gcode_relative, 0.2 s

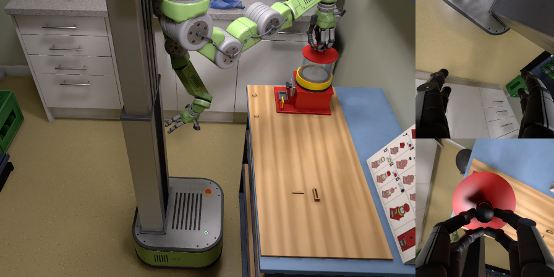R 556 164 1145, 3 -1 -100, 44 -90 2, 25, tips 19 -21 147, 18 21 146, -18 6 142, -18 -7 142. L -1 258 611, -44 24 -87, -80 -55 25, 126, tips 18 74 147, 18 -74 147, -18 -74 147, -18 74 147. Base. Camera 176 -1183 1939, -2 71 -70, 100 4 1

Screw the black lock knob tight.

T1 G91 G1 X1.6 Y-2.2 Z-0.6 A0.0 B0.0 C8.6 S26.7
T1 M100 (thumb) 0.0 -4.1 1.1
T1 M100 (index) 0.0 6.0 1.0
T1 M100 (middle) 0.0 3.1 0.1
T1 M100 (ring) 0.0 -2.0 0.0
